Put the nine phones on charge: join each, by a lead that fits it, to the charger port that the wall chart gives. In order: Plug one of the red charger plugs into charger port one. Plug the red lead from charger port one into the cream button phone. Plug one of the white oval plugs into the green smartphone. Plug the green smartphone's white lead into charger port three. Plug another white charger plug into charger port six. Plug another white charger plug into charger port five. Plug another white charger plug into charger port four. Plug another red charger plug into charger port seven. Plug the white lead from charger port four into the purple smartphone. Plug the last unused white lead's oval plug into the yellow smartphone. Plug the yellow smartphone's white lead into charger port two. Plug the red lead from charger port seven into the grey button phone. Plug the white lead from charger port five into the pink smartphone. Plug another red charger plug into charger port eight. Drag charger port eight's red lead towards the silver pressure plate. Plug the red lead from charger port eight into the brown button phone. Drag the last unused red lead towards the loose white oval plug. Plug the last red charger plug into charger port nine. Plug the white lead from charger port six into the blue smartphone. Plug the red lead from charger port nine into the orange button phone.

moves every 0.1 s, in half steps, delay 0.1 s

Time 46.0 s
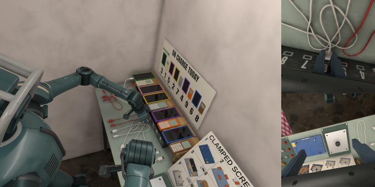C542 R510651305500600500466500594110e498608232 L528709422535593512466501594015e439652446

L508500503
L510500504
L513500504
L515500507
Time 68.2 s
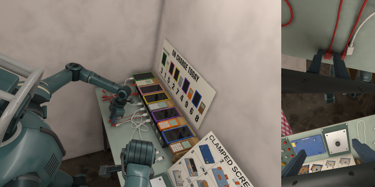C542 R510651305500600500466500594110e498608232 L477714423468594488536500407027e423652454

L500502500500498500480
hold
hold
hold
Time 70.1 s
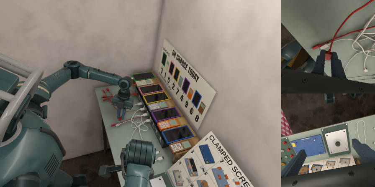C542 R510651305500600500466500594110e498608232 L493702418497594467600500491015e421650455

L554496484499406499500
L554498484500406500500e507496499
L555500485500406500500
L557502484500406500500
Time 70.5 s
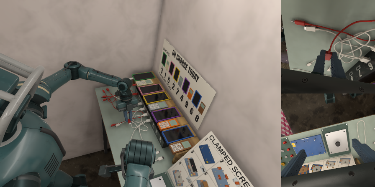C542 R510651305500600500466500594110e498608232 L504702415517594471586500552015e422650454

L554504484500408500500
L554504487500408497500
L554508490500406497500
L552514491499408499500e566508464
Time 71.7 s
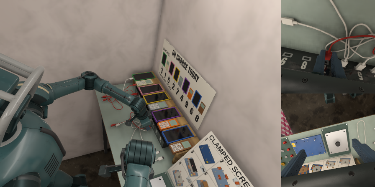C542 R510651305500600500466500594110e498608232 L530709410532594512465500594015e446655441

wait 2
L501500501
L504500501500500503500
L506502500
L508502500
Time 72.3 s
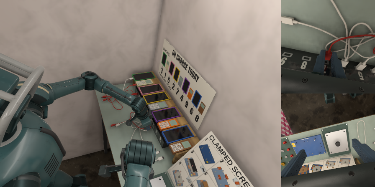C542 R510651305500600500466500594110e498608232 L530709411531594512465500594015e446655441

L510500502
L510500504
L510500504
L510502504
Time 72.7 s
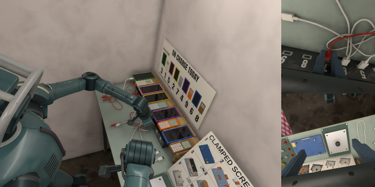C542 R509651305500600500466500594110e498608232 L532709411531594512465500594015e448655440

L511502506500500500500
L515502507
L517502509
L518502510
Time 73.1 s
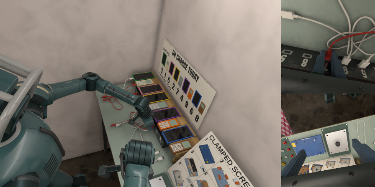C542 R509651305500600500466500594110e497608232 L533709411530595511465500594015e449655438

L515502507
L514502509
hold
hold
L507502504501500499500
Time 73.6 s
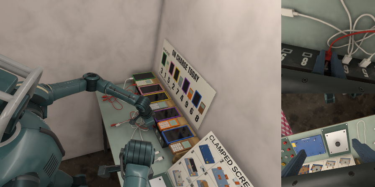C542 R509651305500600500466500594110e498608232 L534709411529595511465500594015e450655438

L501500501500500500512
L499500501
hold
hold
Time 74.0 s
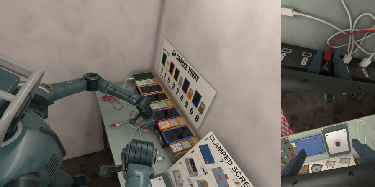C542 R510651305500600500466500594110e498608232 L534709412529595511465500594027e450655438

hold
L499496499
L494486497500502500500
L485472490500516500500
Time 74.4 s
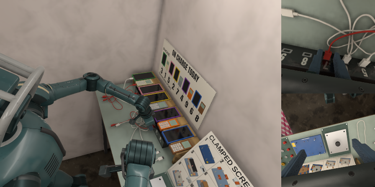C542 R510651305500600500466500594110e498608232 L533708411529595511465500594027e449655438

L476464481500534500500
L467468468500560500500
L458476457500582500500e466486528
L454484450499590499500e470488524
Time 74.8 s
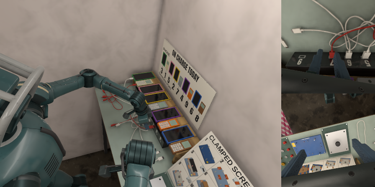C542 R510651305500600500466500594110e498608232 L526701405531595498509499600027e443651444

L456490445499592499497
L456496443500594500500
L456500445499594501500
L456504445497594500500
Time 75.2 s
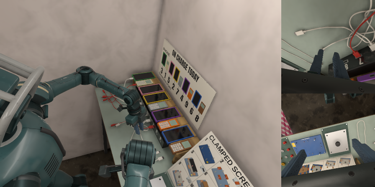C542 R510651305500600500466500594110e498608232 L515699393522595477573500569024e439652446

L457506444497592500500
L458512446497590500500
L463518453499586499500e524506482
L475518468500562500500
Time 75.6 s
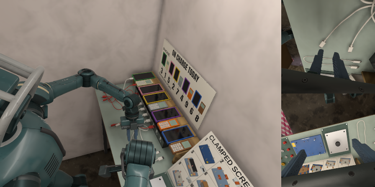C542 R510651305500600500466500594110e498608232 L507701382505594466599500515024e442654444

L488514484500536500500
L494508494500516500500
L500502500
hold
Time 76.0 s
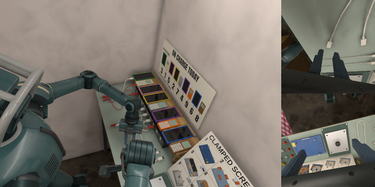C542 R510651305500600500466500594110e498608232 L504704379497594466599500490024e445654442

L500500500
L500502500
L500508500
L500516500
L500532500499502501500
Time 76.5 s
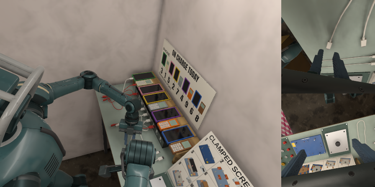C542 R510651305500600500466500594110e498608232 L504705379497594466600500490024e445655442

L500542500
L500538500500502500500
L500524500
L500514500
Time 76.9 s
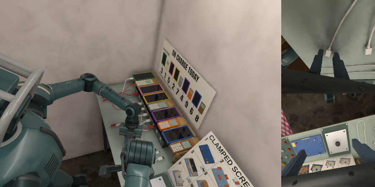C542 R510651305500600500466500594110e498608232 L504713379496594466599501489024e445658441

L500508500
L500504500
L500504500500500500476
hold
hold
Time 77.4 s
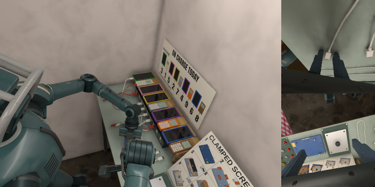C542 R510651305500600500466500594110e498608232 L505714379496594466599500489018e444659441

hold
hold
hold
L500496500
L500486500500496500500
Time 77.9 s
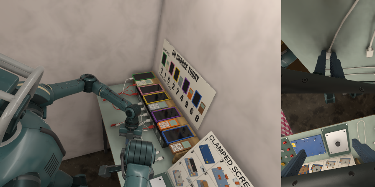C542 R510651305500600500466500594110e498608232 L505714379496594466599500489011e444659441

L501464501500482500500
L503446506500464500500
L508434514500438500500e477468525
L514432526499420501500e476460526
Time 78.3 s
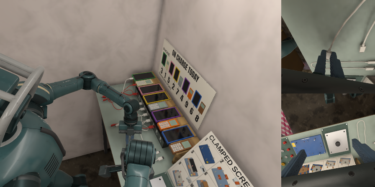C542 R510651305500600500466500594110e498608232 L505703381506594467598500518011e441654444

L523436539499412501500e476466524
L529446550500410500500
L533458557500410500500
L537470561500410500500
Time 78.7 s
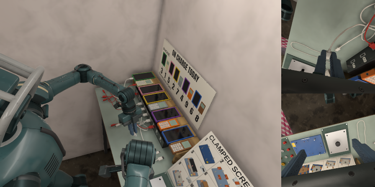C542 R510651305500600500466500594110e498608232 L511691391526594477565500576011e437648448

L543480567500408500500
L543492567500408500500
L544504566501408501500e526490486
L544512560501414501500
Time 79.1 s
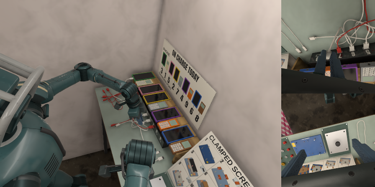C542 R510651305500600500466500594110e498608232 L521689406534594500500500600011e440646447

L542518546501436499500
L535520527501460499500
L522514515500480500500
L511508506500494500500
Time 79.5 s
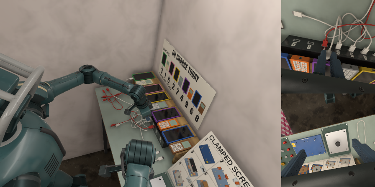C542 R510651305500600500466500594110e498608232 L529692413532594512466500594011e445647443

hold
hold
hold
L501500501
L503500500499500499500
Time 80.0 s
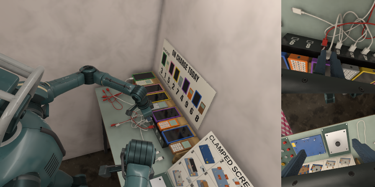C542 R510651305500600500466500594110e498608232 L529692413532594512465500594011e446647443

L504500501
L507498504499500499500
L507498504
L508500503
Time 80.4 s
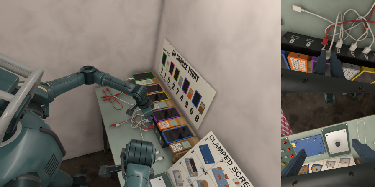C542 R510651305500600500466500594110e498608232 L531692414533594511465501594011e446647443

L508500503
L510500504
L510500504
L511500506
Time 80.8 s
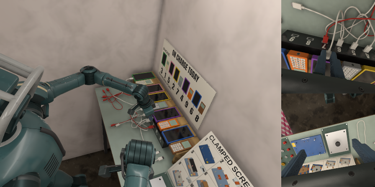C542 R509651305500600500466500594110e498608232 L532692414532594511466501594011e447647442

L514502506
L517502506
L517502506
L514502506
